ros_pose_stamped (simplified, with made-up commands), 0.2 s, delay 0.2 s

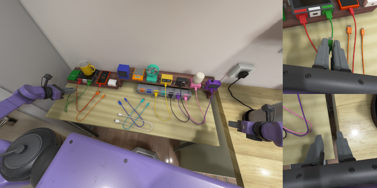R 401 -389 147, 44 6 -90, 12 -99 0, 28. L 371 559 112, 68 -23 -69, -31 -95 1, 11. Base. Head 16 57. Camera 117 19 679, 52 15 -84, 28 -96 0
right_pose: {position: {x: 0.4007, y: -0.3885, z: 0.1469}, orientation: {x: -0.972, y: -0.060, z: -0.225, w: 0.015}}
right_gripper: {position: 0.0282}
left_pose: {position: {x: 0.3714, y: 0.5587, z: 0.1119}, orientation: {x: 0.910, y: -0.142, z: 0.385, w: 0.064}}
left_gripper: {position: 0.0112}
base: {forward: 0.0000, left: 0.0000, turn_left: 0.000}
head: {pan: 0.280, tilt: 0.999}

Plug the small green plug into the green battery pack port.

right_pose: {position: {x: 0.4010, y: -0.3884, z: 0.1469}, orientation: {x: -0.972, y: -0.060, z: -0.225, w: 0.015}}
left_pose: {position: {x: 0.4000, y: 0.6622, z: 0.0826}, orientation: {x: 0.922, y: 0.009, z: 0.388, w: -0.005}}
left_gripper: {position: 0.0000}
